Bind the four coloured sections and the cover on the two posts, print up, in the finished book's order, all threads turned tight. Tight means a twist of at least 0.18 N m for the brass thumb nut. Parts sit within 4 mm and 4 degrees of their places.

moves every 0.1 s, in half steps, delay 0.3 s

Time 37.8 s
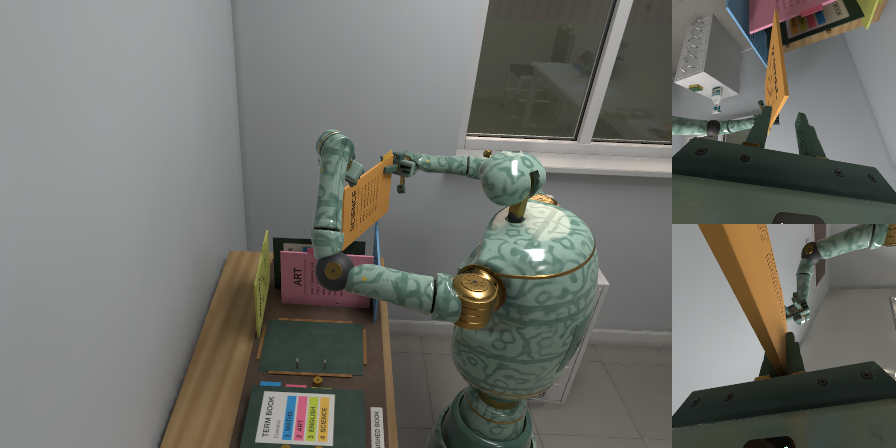C531 R542678635448475418584501446007e641690663 L510664581516571569414475545034e506680502

R516490484466500486500 L494582423507502500500e519586414
R515490481466500486500 L496584427e527578414
R512490482464500485500 L499590430e536574415
R511492481464500485500 L501590431497502498500e542566420
R509492480465500484500 L503592432e550560423
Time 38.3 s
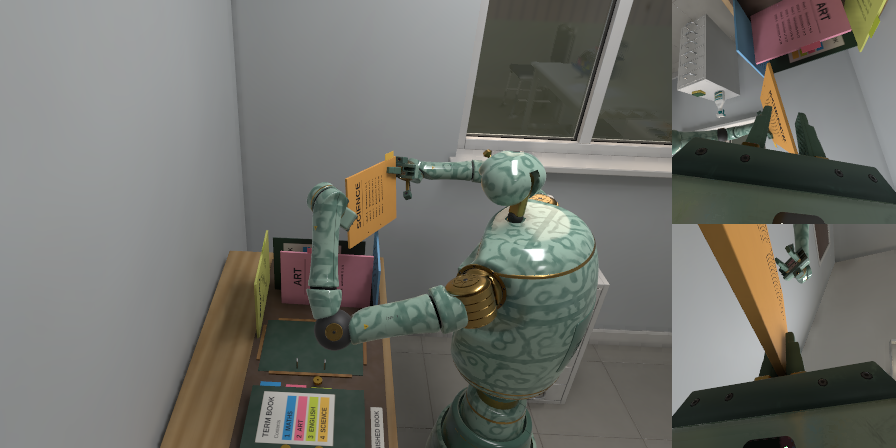C531 R545676632445462426583480448007e646693664 L507683560516564575416469544034e506704479

R506494477465500484500 L504594433492502497500e552556427
R501492477465498484500e513506499 L506596434491502496500e558550433
R498492477466498482500 L507598437488502497500e560544439
R495492475467500480500 L507598437488500497500e563542443
R489496473466500479500 L509598436486500495500e562538450
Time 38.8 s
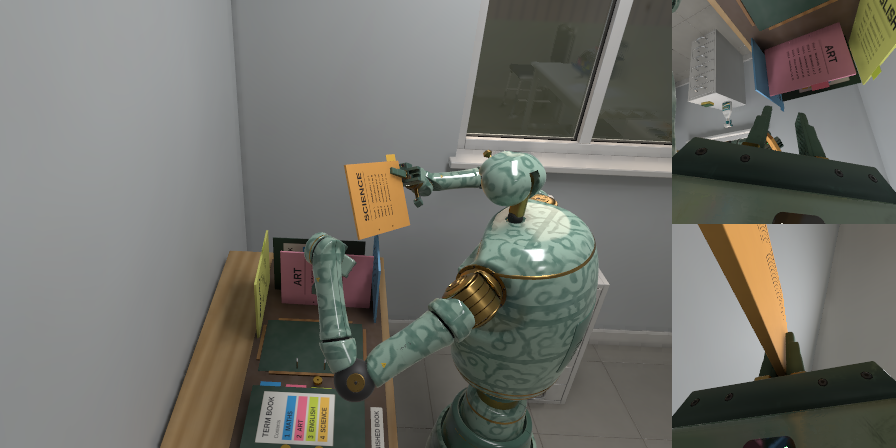C531 R547675627437450441578453458007e653696663 L508707542517566573416471545034e518721458

R485498473466498479500 L510598435485500494500e564536456
R479498471469498479500 L514598432482500495500e566530460
R475498469470498477500 L518596430482500495500e566526463
R472500467471496475500 L520590427479502495500e563516463
R466506465472494474500 L523584424477502494500e559508463
